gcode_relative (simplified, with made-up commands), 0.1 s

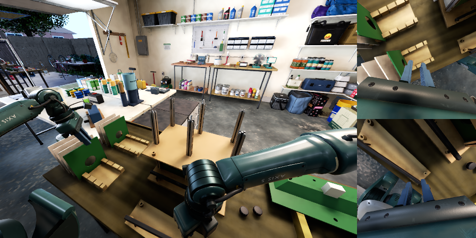R 255 30 148, -1 1 -100, 76 -65 -1, 24. L 362 540 221, 18 -18 -97, -69 -72 1, 20. Base. Head 19 31. Camera 115 30 568, 81 28 -51, 33 -94 0

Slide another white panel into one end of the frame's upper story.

T1 G91 G1 X-3.3 Y1.5 Z-2.6 A-0.1 B0.0 C4.0 S24.4
T2 G91 G1 X0.0 Y10.2 Z-1.0 A-0.4 B-0.4 C3.6 S20.4
